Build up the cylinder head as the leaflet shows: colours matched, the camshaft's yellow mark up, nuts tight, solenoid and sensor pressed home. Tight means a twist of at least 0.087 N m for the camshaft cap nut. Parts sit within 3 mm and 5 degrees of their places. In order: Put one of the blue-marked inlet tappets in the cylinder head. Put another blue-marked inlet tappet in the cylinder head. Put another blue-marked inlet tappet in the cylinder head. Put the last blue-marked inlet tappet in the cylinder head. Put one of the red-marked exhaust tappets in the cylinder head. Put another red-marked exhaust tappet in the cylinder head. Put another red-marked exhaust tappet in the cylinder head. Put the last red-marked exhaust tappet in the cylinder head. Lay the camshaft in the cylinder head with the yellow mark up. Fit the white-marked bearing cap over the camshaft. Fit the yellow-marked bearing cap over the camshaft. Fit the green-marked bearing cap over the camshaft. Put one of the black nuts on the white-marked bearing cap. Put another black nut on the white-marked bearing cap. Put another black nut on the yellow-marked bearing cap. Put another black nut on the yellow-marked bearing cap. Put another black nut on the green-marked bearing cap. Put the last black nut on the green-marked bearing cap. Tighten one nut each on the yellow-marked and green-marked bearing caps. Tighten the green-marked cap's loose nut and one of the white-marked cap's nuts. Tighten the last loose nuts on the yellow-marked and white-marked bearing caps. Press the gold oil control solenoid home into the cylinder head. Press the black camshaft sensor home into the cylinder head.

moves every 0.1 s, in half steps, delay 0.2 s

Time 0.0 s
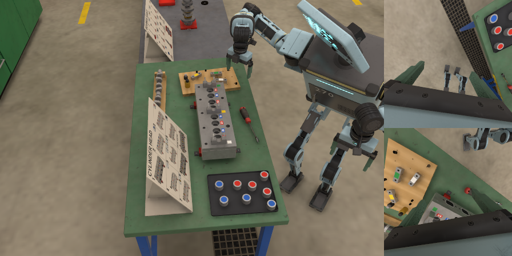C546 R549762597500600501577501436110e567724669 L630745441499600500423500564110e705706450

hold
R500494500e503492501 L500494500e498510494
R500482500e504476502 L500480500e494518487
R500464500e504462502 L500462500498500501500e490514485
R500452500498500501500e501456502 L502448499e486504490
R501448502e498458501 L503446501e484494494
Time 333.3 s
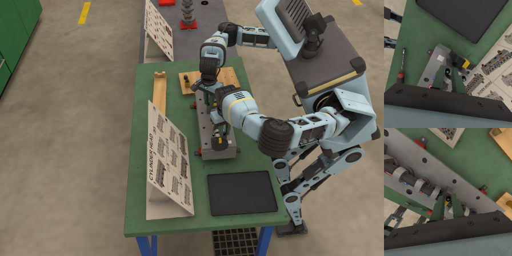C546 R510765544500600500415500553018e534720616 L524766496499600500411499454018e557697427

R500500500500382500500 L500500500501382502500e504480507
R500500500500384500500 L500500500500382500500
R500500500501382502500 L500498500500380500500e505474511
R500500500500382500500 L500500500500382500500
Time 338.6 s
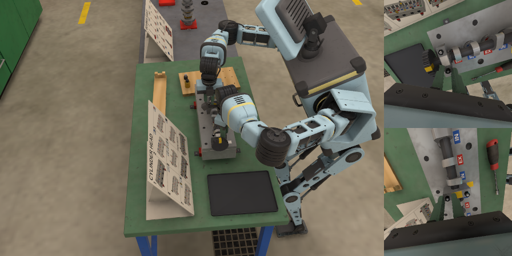C546 R510765544500600500600500505018e534717616 L524766497499600500547500588018e556706426

R500500500500394500500e500498500 L500500500500394500500
R501500502500384500500 L500500500500384500500
R500498500500382500500 L500498500503382501500
R500504500500384500500 L500502500502382499500e504484499
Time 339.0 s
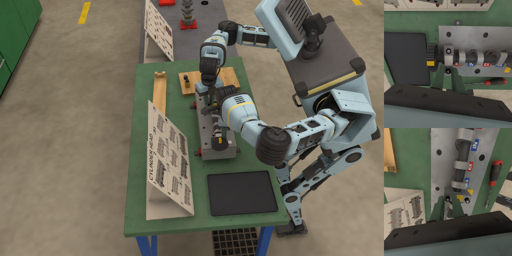C546 R510765544500600500592500539018e534718616 L524766496499600500514500599018e556704426

R499500498498382501500 L500500500500380500500
R500500500500382500500 L500498500500384500500
R501500502501382502500 L500498500501384502500
R500500500501382502500 L500500500501382502500e504484502
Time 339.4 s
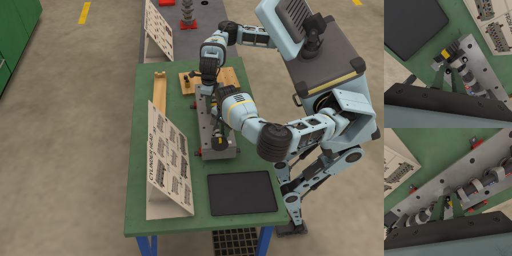C546 R510765544500600500529500596018e534719616 L524766496500600500433500574018e556701427

R500500500500384500500 L500502500500382500500
R500498500500382500500 L500500500502382499500e503482505
R500498500500382500500 L500500500500382500500
R500500500500382500500 L500498500500382500500e504476507
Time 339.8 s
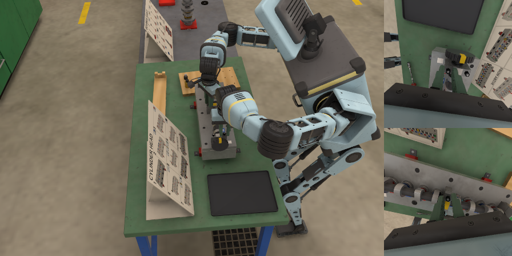C546 R510765544500600501437500578018e534720616 L524766496499600500401499486018e557699427

R500502500500382500500 L500500500500382500500
R500500500498382501500 L500500500501382502500
R500500500500382500500 L501500502500382500500e504480507
R500500500500382500500 L500500500500382500500
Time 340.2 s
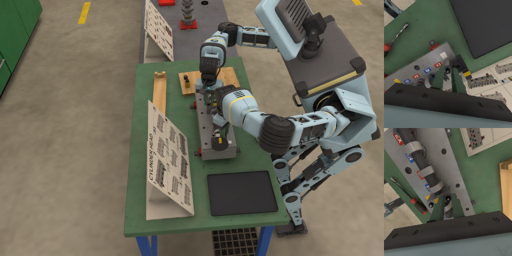C546 R510765544500600501400500502018e534720616 L524766496500600500447500415018e558694428

R500500500500380500500 L500500500500382500500
R500500500500382500500 L500500500501382502500e506478508
R500500500500382500500 L500500500500382500500
R500500500500382500500 L500498500500382500500e506472516
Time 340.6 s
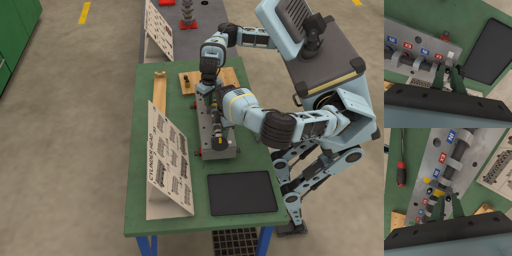C546 R510765544500600500435500424018e534721616 L524766496500600500531500405018e559691430

R500500500500382500500 L500500500502382499500
R500500500501382502500e500494500 L501500502500382500500
R500500500501408502500 L500500500500408500500
R500500500500456500500 L500498500500456500500
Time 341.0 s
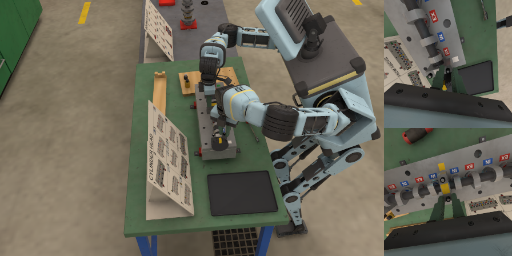C546 R510765544501600500516500401018e534721616 L524766496499600500593501463018e560685432

R500500500 L500500500500488500500
R500500500500498500500
hold
hold
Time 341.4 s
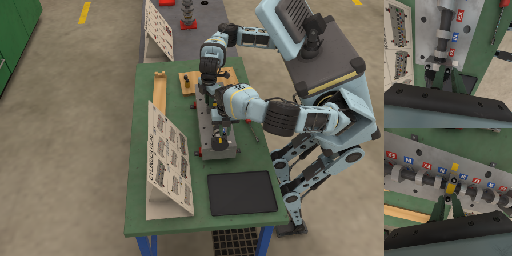C546 R510765544500600500555500416018e534721616 L524766496500600500600500504018e560683434

R500500500500502500482 L500500500500500500482
hold
hold
hold
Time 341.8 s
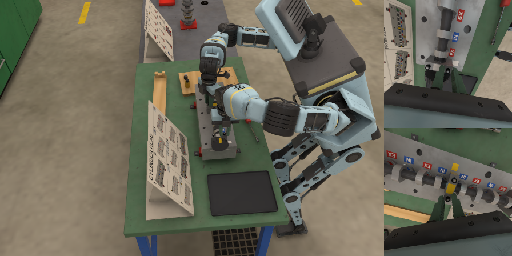C546 R510765544500600500555500416016e534721616 L524766496499600500600501504014e560683434

R500500500500526500500 L501500502500526500500
R500500500500572500500 L500500500500574500500e497512492
R500500500500604500500 L500500500500606500500
R500500500499616498500 L500500500500618500500
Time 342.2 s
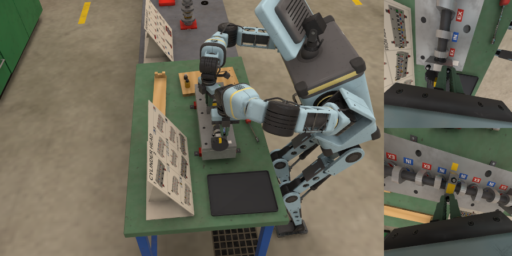C546 R510765544500600500548500412009e534721616 L524766496499600500600501497009e560683434

R500500500499618498500 L500500500500616500500
R500500500500618500500 L500500500500616500500e497520488
R500500500500618500500 L500500500500618500500
R500500500500618500500e501492502 L500500500500618500500
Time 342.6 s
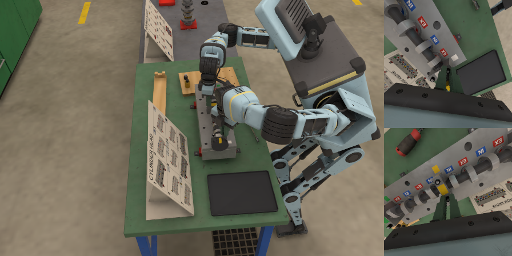C546 R510765544500600500469500405009e534721616 L524766496499600500566501425009e559688431

R501500502500618500500 L500500500500618500500
R501500502500616500500 L500500500500616500500
R501500502500618500500 L500500500498616501500e497516495
R501500502499618498500 L500500500498618501500
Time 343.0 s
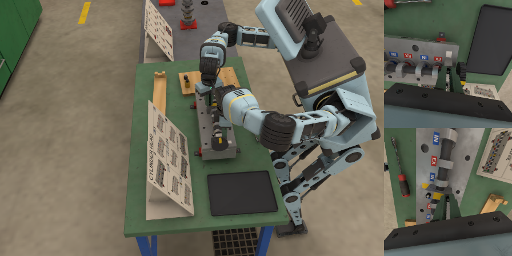C546 R510765544500600500407500463009e534720616 L524766497500600501485501401009e558693429

R501500502499618498500 L500500500498620501500
R501500502502618499500 L500498500500618500500e498516494
R503500501502618499500e500492500 L500498500500618500500
R504500502499616498500 L500498500498616501500
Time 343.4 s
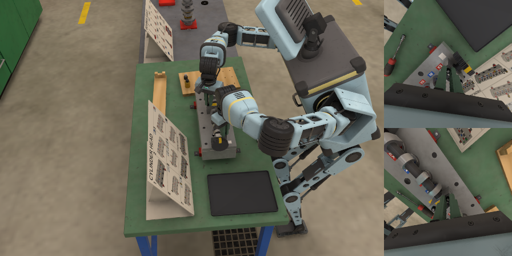C546 R509765544500600500411500546009e534720616 L524766497499600500415500448009e557697427

R503500501499618498500 L500498500498618501500
R503500501501618497500 L500498500498618501500e498514497
R503500501501618497500 L500498500500618500500
R503500501499618498500 L500498500499618498500e499510496
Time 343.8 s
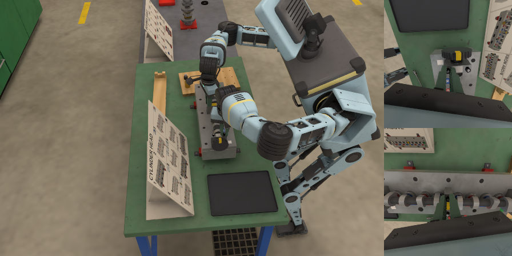C546 R509765544500600500468500595009e534719617 L524766497499600500402499522009e557701426

R503500501499616498500e500490500 L500498500498616501500
R503500501499618498500 L500498500498618501500
R503500501499618498500 L499498498500620500500
R502498499499618498500 L499498498499620498500e498514497
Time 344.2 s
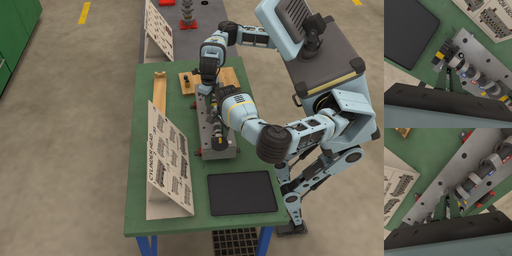C546 R509765544500600500561500579009e534718617 L524766497499600501463499593009e556703426

R502498499502594499500 L499498498498592501500
R502498499502546499500 L500498500498544501500
hold
hold
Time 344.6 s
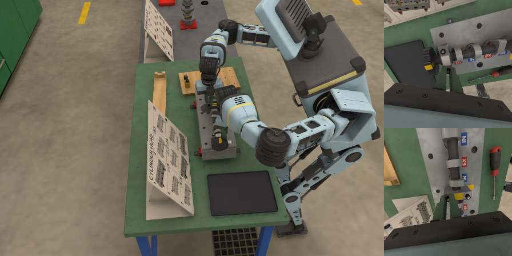C546 R510765544500600500599500511009e535717617 L524767497500600501542500591009e556706425

R502498499500498500510 L500498500500500500510
R502498499500498500509 L500498500500500500509
hold
hold
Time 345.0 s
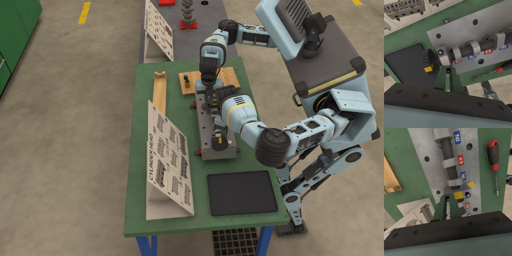C546 R510765544500600501600500505015e534717616 L524766497499600500547500588018e556706425

R500502500500492500500 L500502500500492500500
R500500500500452500500 L500500500500452500500e501492502
R500500500500408500500 L500500500500408500500
R500500500500386500500 L500500500500386500500e502484503
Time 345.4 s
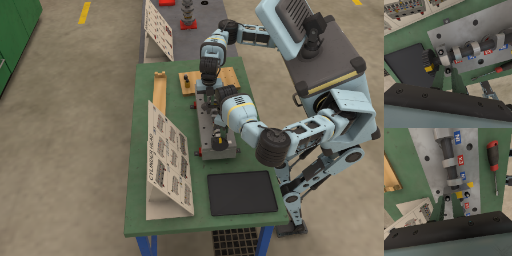C546 R510765544500600501600500508018e534717616 L524766497499600500545500589018e556706425

R500502500500382500500 L500500500500382500500
R500500500500382500500 L500498500500382500500
R500496500498382501500 L500498500501380502500e504484499
R500500500500384500500 L502502499501382502500
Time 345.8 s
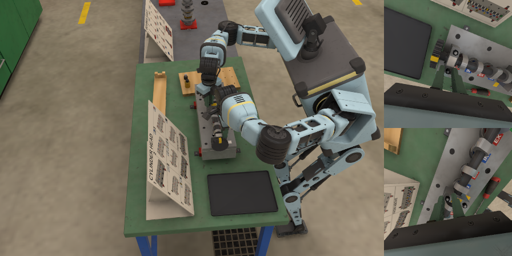C546 R510766544500600501575499566018e534719616 L524767497500600500482500598018e556704426

R500500500500382500500 L500500500500382500500e502484503
R500502500500382500500 L500500500502382499500
R498500501498384501500 L500500500503384501500e506482501
R500502500500382500500 L500502500501382502500
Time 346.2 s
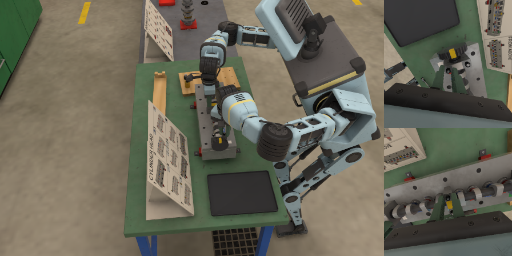C546 R510765544500600500497500600018e534719616 L524766497499600500412499548018e557701427

R500500500501382502500 L500498500500382500500
R500498500498380501500 L500498500500382500500e503482505
R500500500500382500500 L500500500500382500500
R500500500500382500500e500496500 L501500502500382500500e503480508
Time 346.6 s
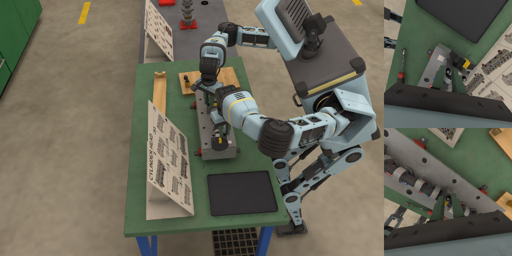C546 R510765544501600500422500562018e534720616 L524766497499600500406499465018e557697427

R500500500500382500500 L500500500500382500500
R500500500498382501500 L500500500500382500500e504478507
R500500500500384500500 L500500500501382502500
R500500500500382500500 L500500500501384502500e506478508
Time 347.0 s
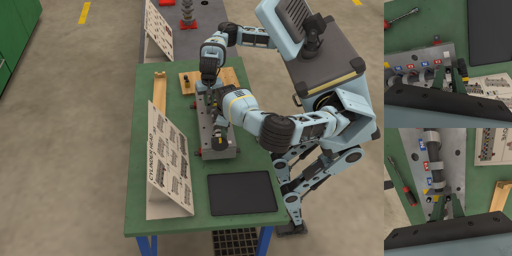C546 R510765544500600500405500469018e534720616 L524766496500600500478500402018e558693429

R502500499500382500500 L500500500502384499500
R500500500500382500500 L500500500502382499500e506474513
R500500500501384502500 L500500500500382500500
R500500500501382502500 L500500500500382500500
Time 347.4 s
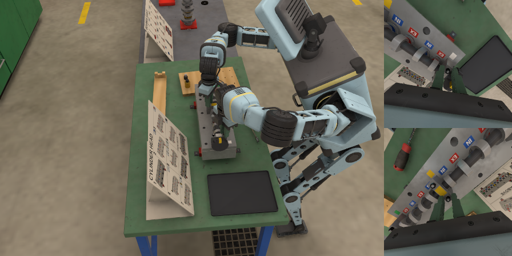C546 R510765544501600500463500407018e534721616 L524766496500600500560501420018e559689430

R500500500500390500500 L500500500500390500500
R500500500500432500500 L500498500500432500500
R500500500500476500500 L500500500500476500500
R500500500500496500500
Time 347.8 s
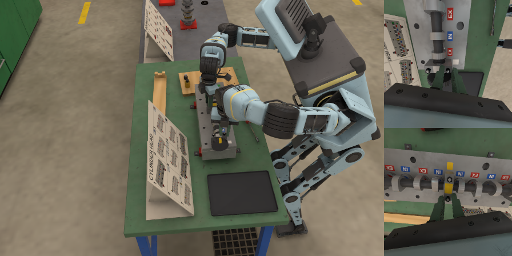C546 R510765544500600500545500411018e534721616 L524766496499600500600501493018e560684433

hold
R500500500500500500482 L500500500500500500482
hold
hold
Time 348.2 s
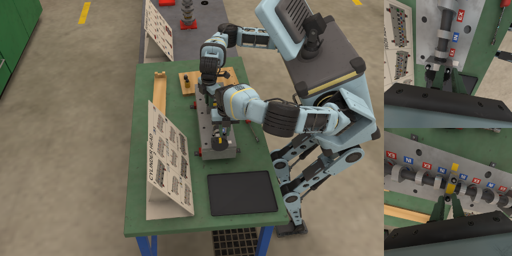C546 R510765544500600500555500416018e534721616 L524766496499600500600501504018e560683434

hold
R500500500500506500500 L500500500500508500500
R500500500500540500500 L500500500500548500500e498506497
R500500500500578500500 L500500500500590500500
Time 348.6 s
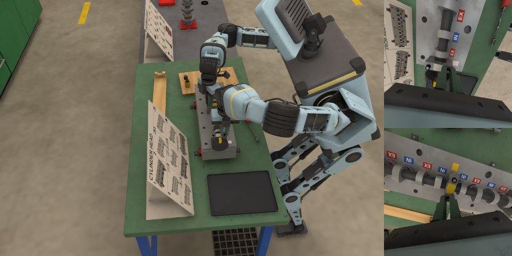C546 R510765544500600500555500416009e534721616 L524766496499600500600501504009e560683434

R500500500500596500500 L500500500500610500500
R500500500500598500500e500494500 L500500500500612500500
R500500500499598498500 L500498500500612500500
R500500500499598498500 L500498500500612500500e496520491
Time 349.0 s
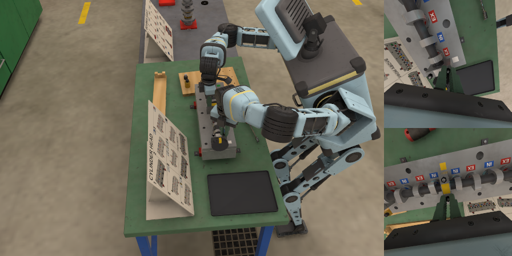C546 R510765544500600500511500401009e534721616 L524766496499600500587501452009e559686432

R500500500500598500500 L500498500498614501500
R500500500500600500500 L500498500498616501500
R501500502500600500500 L500498500500614500500e497516492
R501500502500598500500 L500498500500612500500
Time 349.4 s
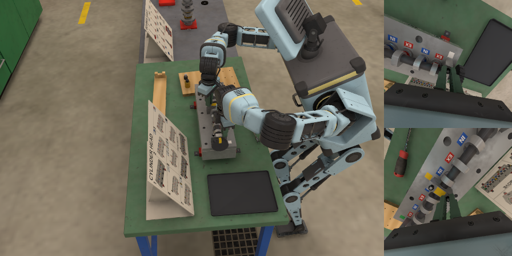C546 R510765544500600500434500425009e534720616 L524766497499600500512500401009e558691430

R501500502500598500500 L500498500500614500500
R501500502500598500500e501494502 L500498500500612500500e498516497
R501500502500598500500 L500498500498612501500
R501500502499598498500 L500498500498614501500
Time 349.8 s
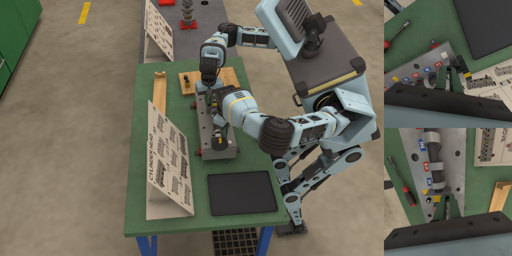C546 R510765544500600500402500479009e534720616 L524766497500600501442500418009e558696428

R501500502499598498500 L500498500500616500500
R501500502502598499500 L500498500500614500500e499510496
R504500502502600499500 L500498500498614501500
R504500502499596498500 L500498500498610501500
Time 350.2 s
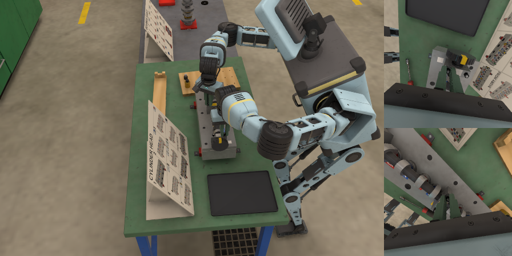C546 R509765544500600500418500557009e534720616 L524767497500600501400500500009e557700427

R504500502499586498500e500492500 L500498500500594500500
R503500501501576497500 L500498500500580500500
R503500501502570499500 L500498500500572500500
R503498501502568499500 L500498500498570501500e500500500
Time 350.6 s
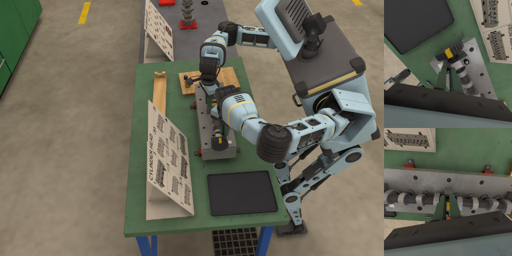C546 R509765544500600500464500593009e534719617 L524767497499600501422499562009e556702426

R503498501499568498500 L500498500498568501500
R503498501499564498500 L500498500499564498500
R503498501500542500500 L500498500499542498500
R503498501500518500500
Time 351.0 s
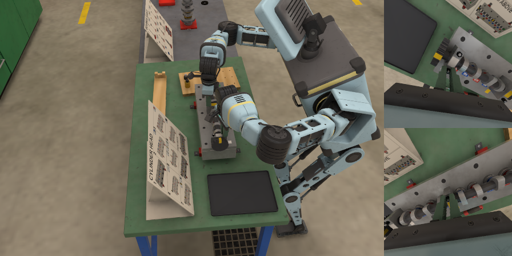C546 R509765544500600500520500598009e534719616 L524767497499600500468499595009e556703426

hold
L502498499500502500500
hold
R503498501500500500532 L502498499500502500511
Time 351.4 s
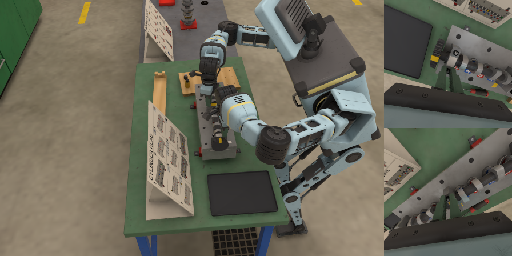C546 R510765544500600500533500594009e534719617 L524767497500600500479500598010e556704426

hold
hold
R500500500
hold
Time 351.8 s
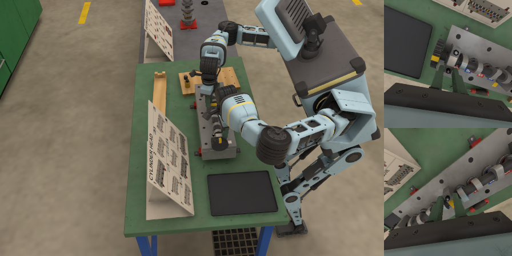C546 R510765544500600500533500594031e534719617 L524766496500600500480500598021e556704426

hold
R500498500 L500498500
R499484506 L500482500
R494468516 L502462496
R482464546500498500500 L512442475
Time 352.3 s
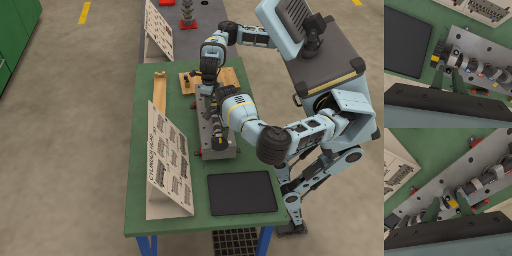C546 R510765544500600500533500594041e534719617 L524766496500600500481500598021e556704426

R472472574500496500500 L527434451500498500500e542470458
R464484601502492499500 L541438422500494500500e564476433
R460494616502486499500 L552450402500490500500e581490419
R455500624500482500500 L558458389500488500500e595500415
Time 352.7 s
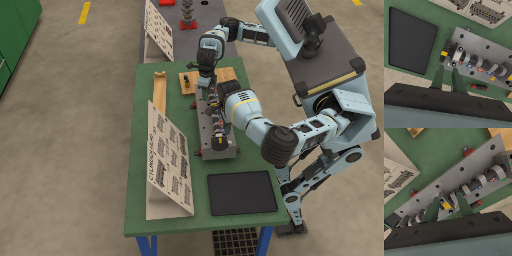C546 R506759553500600500531500595041e536716623 L527755491500600500480500598021e561699421

R455502624500480500500 L560460388499486498500
R455500627501480502500 L560460388499486498500
R455502624503482501500 L556462390499488498500
R456500621503482501500 L553464399499490498500
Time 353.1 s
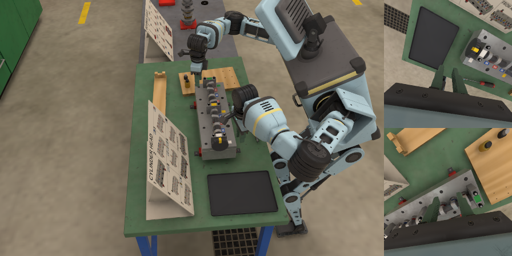C546 R498758575500600500521500598041e543717639 L537746472499600501473499596021e581699403

R459506614500482500500 L548470413499490498500
R464526604500482500500e521506527 L537476429499492498500
R470548588501484502500e517512522 L527480443
R477574563501484502500 L518486462499498498500
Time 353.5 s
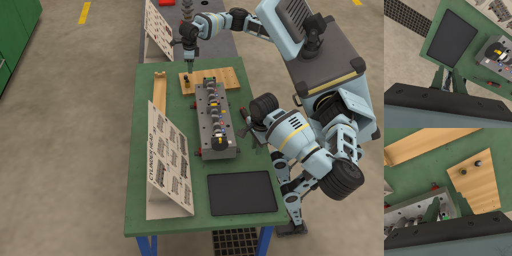C546 R488758604501600500506500600041e550718648 L550738448499600501464499593021e601706393

R486590541501486502500 L510492476
R492590524502492499500 L507498488
R497570509
R498550501501498502500 L500500500
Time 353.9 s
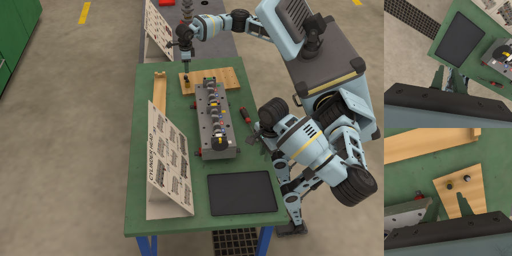C546 R483773619500600500494500600041e552723652 L555734439499600501462499593021e608709390

R500532500
R500518500
R500508500
R500504500
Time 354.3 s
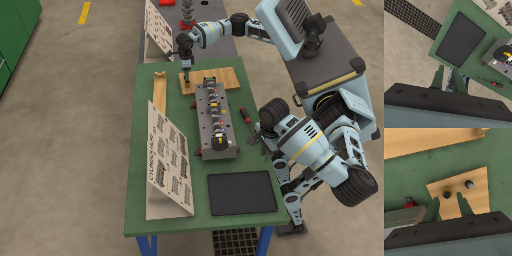C546 R482784620500600500493500600041e553728651 L555734438500600501462499593021e608709390

hold
hold
hold
hold
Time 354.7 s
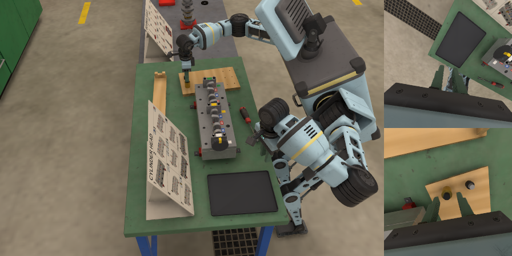C546 R482786620500600500493500600041e553728651 L555734438500600501462499593021e608709390

R502516496
R504534495
R504544495
R502540499
R502530499
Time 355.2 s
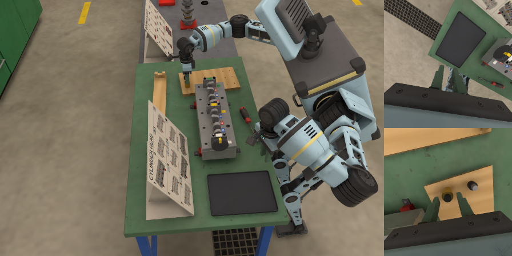C546 R483791620500600501493499600041e553730651 L555734438500600501462499593021e608709390

R502518499
hold
R500502500
hold
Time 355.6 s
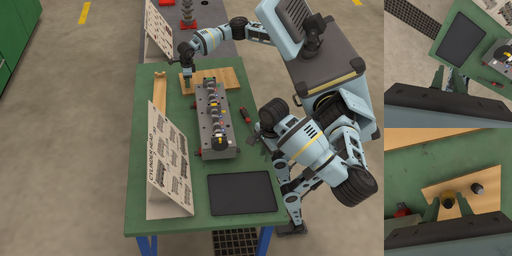C546 R483796619500600500493500600041e553733651 L555734438500600501462499593021e608709390

hold
R500500500500500500460
R500500500500500500460
R500500500500500500468
hold
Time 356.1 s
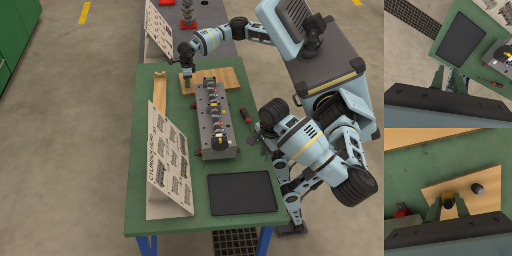C546 R483796619500600500493500600032e553733651 L555734438500600501462499593021e608709390

R500490500
R500472500
R497444499
R498414501
R501390497e501452504
